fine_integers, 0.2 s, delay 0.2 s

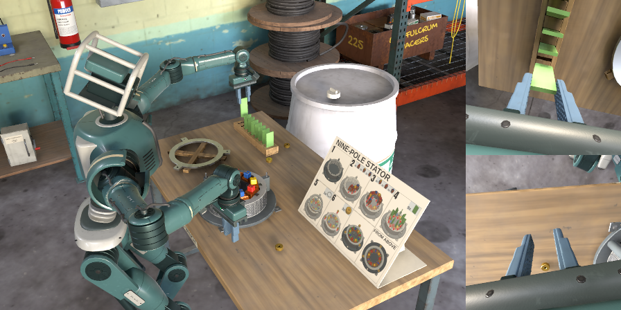R 361 -301 133, 1 0 -100, -49 87 0, 30. L 516 544 163, 1 0 -100, -93 -36 -1, 33. Base. Camera 279 -1450 1130, 7 85 -53, 99 -12 -5
36075,-30127,13345,-7906,30358,-44,2963,51627,54363,16279,-25851,17689,-117,3297,0,0,0

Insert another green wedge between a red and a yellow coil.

36078,-30135,13343,-7906,30355,-41,2963,50250,49203,25413,-26118,17227,-53,2690,-2,-2,-1
